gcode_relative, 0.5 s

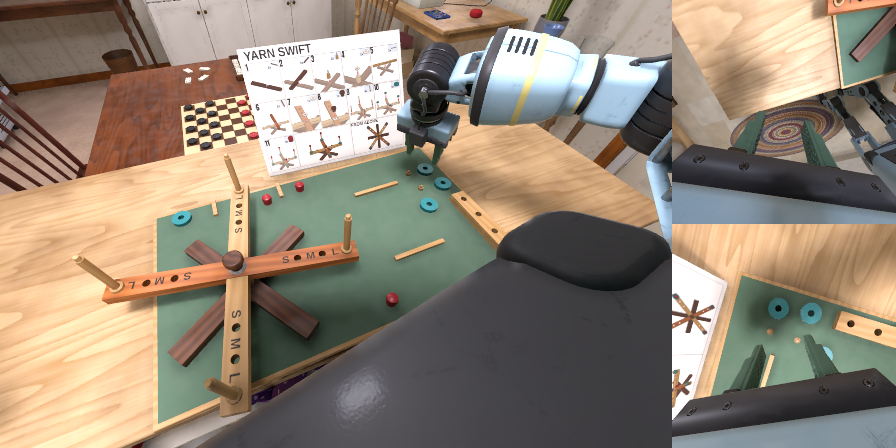R 532 -482 912, 11 -31 -95, -93 -37 1, 54. L 415 354 1065, 0 0 -100, -63 -77 0, 50. Base. Head -30 51. Camera 176 -38 1312, 54 -32 -78, -51 -86 0

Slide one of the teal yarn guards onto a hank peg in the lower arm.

T1 G91 G1 X26.2 Y-56.4 Z-46.8 A-2.2 B-0.8 C0.0 S54.2
